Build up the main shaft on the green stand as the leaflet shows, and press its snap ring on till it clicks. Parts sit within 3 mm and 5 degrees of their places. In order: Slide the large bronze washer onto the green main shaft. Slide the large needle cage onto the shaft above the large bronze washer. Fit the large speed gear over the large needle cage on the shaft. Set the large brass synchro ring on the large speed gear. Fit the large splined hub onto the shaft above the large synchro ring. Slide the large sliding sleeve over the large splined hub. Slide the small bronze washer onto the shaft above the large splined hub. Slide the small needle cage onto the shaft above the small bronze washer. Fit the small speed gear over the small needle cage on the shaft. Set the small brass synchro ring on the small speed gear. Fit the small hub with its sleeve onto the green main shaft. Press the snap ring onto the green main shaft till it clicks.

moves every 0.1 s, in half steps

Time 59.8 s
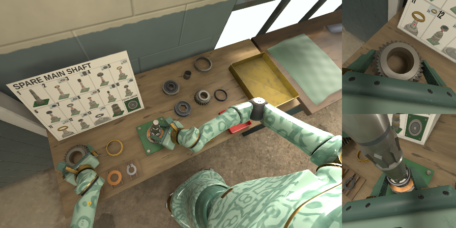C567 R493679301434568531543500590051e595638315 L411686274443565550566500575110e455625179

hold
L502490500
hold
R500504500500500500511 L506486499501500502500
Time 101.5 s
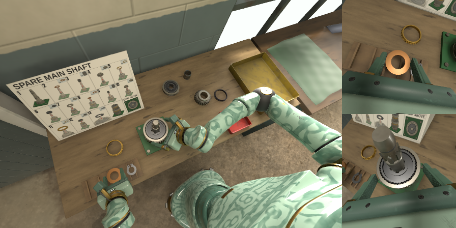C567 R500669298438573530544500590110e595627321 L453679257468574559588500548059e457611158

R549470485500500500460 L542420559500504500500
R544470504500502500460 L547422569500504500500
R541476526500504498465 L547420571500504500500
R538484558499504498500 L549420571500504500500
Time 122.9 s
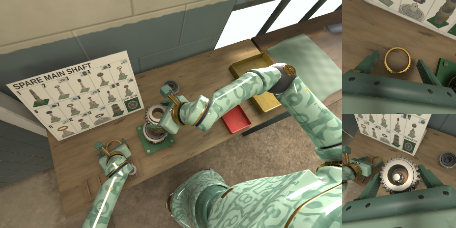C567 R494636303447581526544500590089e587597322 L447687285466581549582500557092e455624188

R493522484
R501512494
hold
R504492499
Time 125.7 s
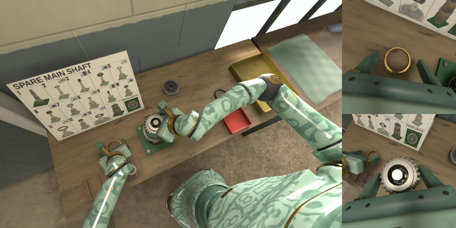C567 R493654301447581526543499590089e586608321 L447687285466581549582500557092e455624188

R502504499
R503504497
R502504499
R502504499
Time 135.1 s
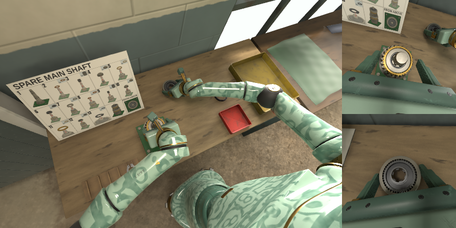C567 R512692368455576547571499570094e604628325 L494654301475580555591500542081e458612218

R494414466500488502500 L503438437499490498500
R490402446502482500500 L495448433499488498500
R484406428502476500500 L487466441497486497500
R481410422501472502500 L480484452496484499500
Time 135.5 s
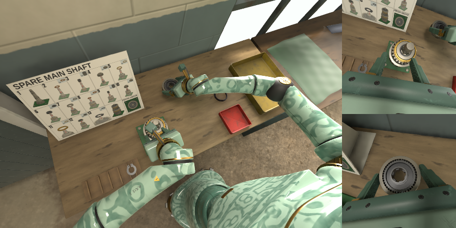C567 R511675358449576541562499578094e609620329 L493644289472580552587499549055e455604212

R482412420500472502500 L478502456496482499500
R482408418500472502500 L467530447497474497500
R482410418500472500500 L457558438497468497500
R480412417502472500500 L451578437497464497500
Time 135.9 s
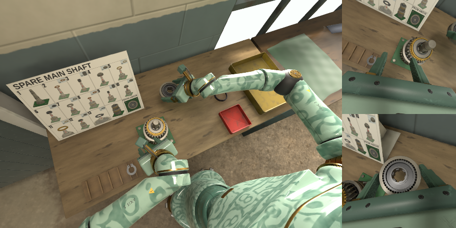C567 R507659342442576530546500589094e611612331 L487649278465582545578498563055e453605204

R479410415501472502500 L452590441496464499500
R479412413500474502500e484450500 L453594446496464499500
R480416411500474502500e476450496 L457594449498466500500
R476422408501474502500e469456493 L458594453498466500500
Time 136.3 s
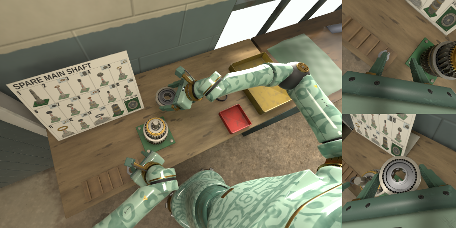C567 R503642324438576518528500596094e607603331 L477669267456583533559499581055e452613195

R475432408502478500500e462462489 L461592456498470500500
R472452419500484502500e458472486 L471570466499478498500
R473474430500490502500e462484487 L481546477498484500500
R475498441e460498485 L492520490500492500500
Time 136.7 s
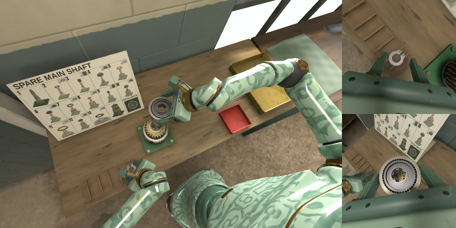C567 R497634308436576511516500599094e599598328 L470684260452584524544499590055e453619191

R477512449e461506483
R483520467e474510488
R494522482e489514495 L503498497
R501514494e498510500
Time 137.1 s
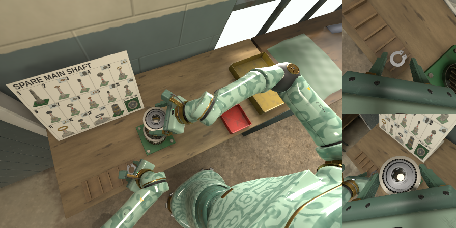C567 R493639300436576510516500599094e593600326 L469685260452584524543499590055e453620191

Re500502500
hold
hold
hold
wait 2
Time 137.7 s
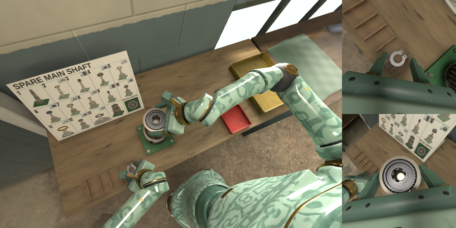C567 R493639300436576510516500599094e593600326 L469685260452584524543499590055e453620191

R504494499
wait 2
R502494499
hold
R502496499
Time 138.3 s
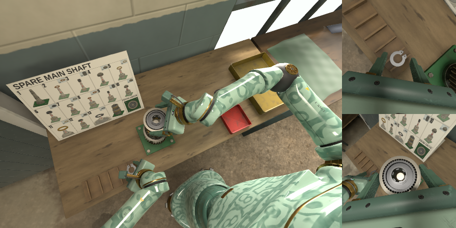C567 R493639300436576510516500599094e594600326 L469685260452584524543499590055e453620191

R500500498
R500504498501502502500
R500506498
R502506499
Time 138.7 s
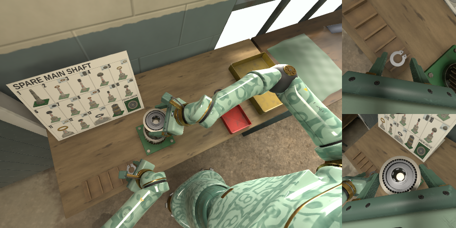C567 R493641300435575511517500599094e593602326 L469685260452584524543499590055e453620191

R502506499
R502506499
R502506499
R502504499
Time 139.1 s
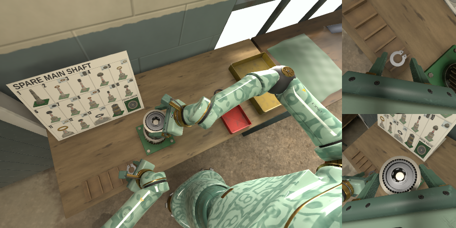C567 R493644300435575511517500599094e593603326 L469685260452584524543499590055e453620191

R502504499
R502506499
R502506499
R502506499
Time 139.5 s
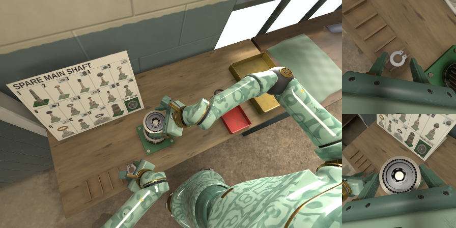C567 R493646301435575511517500599094e593605326 L469685260452584524543499590055e453620191

R502504499
R502504499
R502504499
R502506499
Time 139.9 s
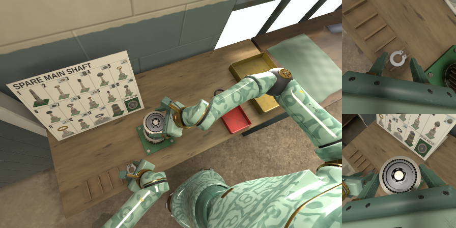C567 R493648301435575511517500599094e593606326 L470685260451584524543499590055e453620191

R502510499
R502514499 L500500500
R504520499
R502508499500500500500
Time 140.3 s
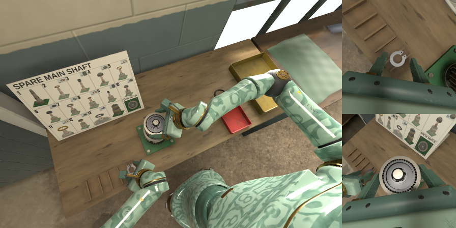C567 R493651300435576511517500599094e594608326 L469685260452584524543499590055e453620191

R502502499
R502504499
R502506499
R502504499
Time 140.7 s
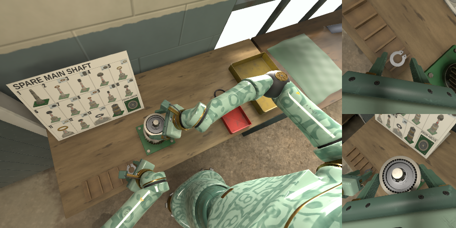C567 R493653300435576511517500599094e594609325 L469685260452584524543499590055e453620191

hold
hold
L498504501500504500500
L495508503500510502500
L493516503500514502500
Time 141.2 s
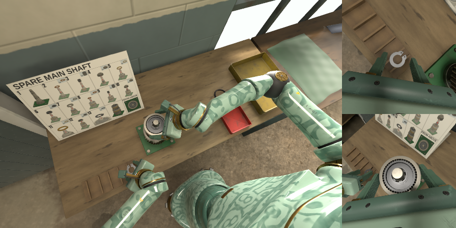C567 R493653300435575511517500599094e594609325 L469686261452584525546500589055e453620190

L493522503500514502500
L496526501500510500500
L498522500
L500512500
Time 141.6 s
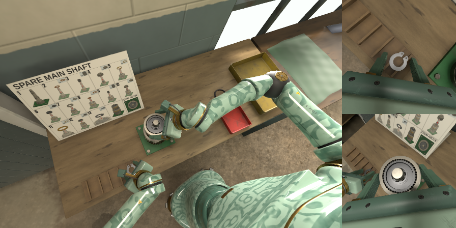C567 R493653300435575511517500599094e594609325 L468691261453584528552500585055e454621189

hold
hold
R500502500500500500511 L502498499500500500460
L502498499500500500460
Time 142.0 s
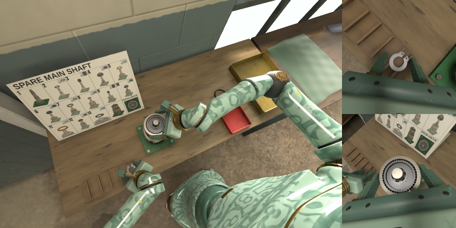C567 R493653300435575511516500599104e594609325 L468691261454584529552500585043e454622189

L500500498500500500460
L500502498500498500490
R502496499 L500500498498498500490
R511486498 L500488500498500500490
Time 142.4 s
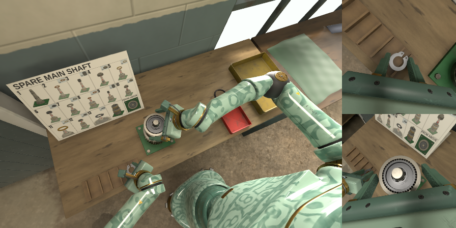C567 R493654300435575511516500599105e594609325 L468691261453584529552500585042e454622189

R519474498500500500505 L501468502
R534460504500504500500 L504440509500508500500
R545452517500508500500 L510420517500516500500
R550456539500514498500 L516412526500524500500
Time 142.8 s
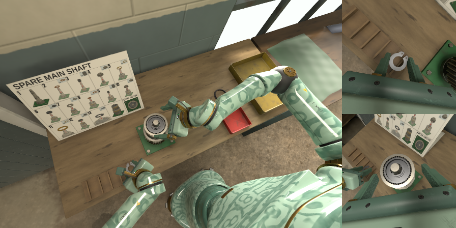C567 R499646302435575512519500598105e599605328 L469680263455584531557500582042e453617188

R550468557499522498500 L523414534500532500500
R554482576499528498500 L523416540500536500500
R559492588499534498500 L523416540502536500500
R566500594499536498500 L525416541502538500500
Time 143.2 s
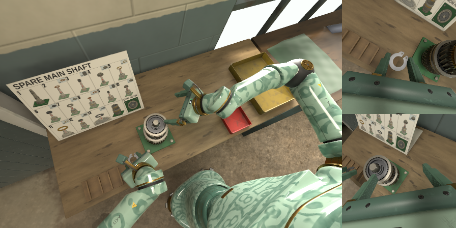C567 R510642316440576524537501593110e610600332 L473663271464584541575500566042e451609189

R571506591499536498500 L526422539500538500500
R573512589501536496500 L526432539500538500500
R574514587501536496500 L526442539500538498500e499472512
R573516583500536498500 L524452538502538499500e500476510
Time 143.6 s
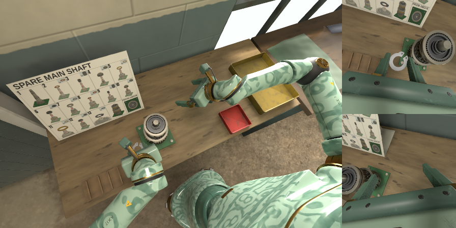C567 R525644335449578538560500580110e623600334 L479648279476584549590500543042e451603192

R568516576499534498500 L524458537502538500500
R552512558499526498500 L523466534502538500500
R534506537500516498500 L523472532500538500500
R517504516500508500500 L523478532500538500500
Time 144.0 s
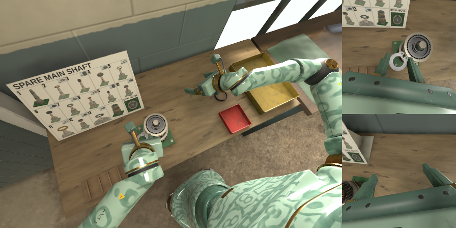C567 R537647348458578546574500568110e631601334 L484641286491584553599500517042e451601195

L523482532502538500500
L521488532502538499500
L522492530502538499500
L522494528500538500500
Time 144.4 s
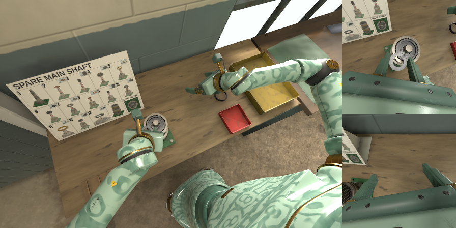C567 R537647348458578546575500567110e631601334 L488639293506584554599500489042e451602199

L522494528500536500500
L522494530502536500500
L522496528502538500500
L521500525500536500500
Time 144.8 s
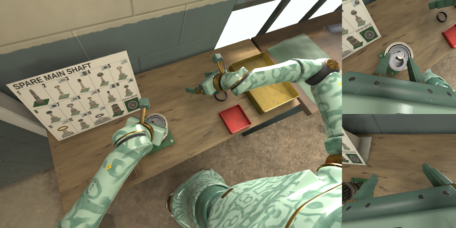C567 R537647348458578546575500567110e631601334 L493638299520584551593500463042e453603205

L517506523500530500500
L513512515500520500500
L506512508502510500500
L504508501
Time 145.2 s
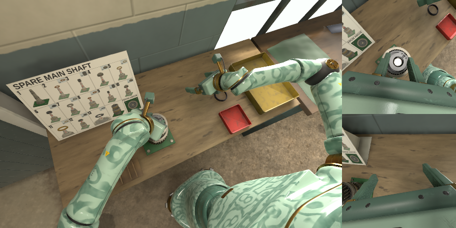C567 R537647348458578546575500567110e631601334 L496640303528584547586500449042e454606210

hold
L500500498500500500500
hold
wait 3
L500500498
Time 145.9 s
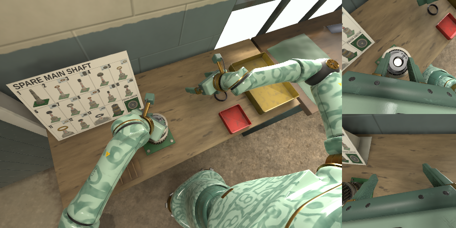C567 R537647348458578546575500567110e631601334 L496640302528584547586500448042e454606210

L500504498
L500510498
L500510498
L500510498
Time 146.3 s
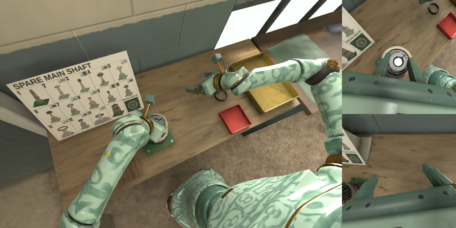C567 R537647348458578546575500567110e631601334 L496642302528584547586500448042e454607209

L500510498
L500510498
L500510498
L500510500
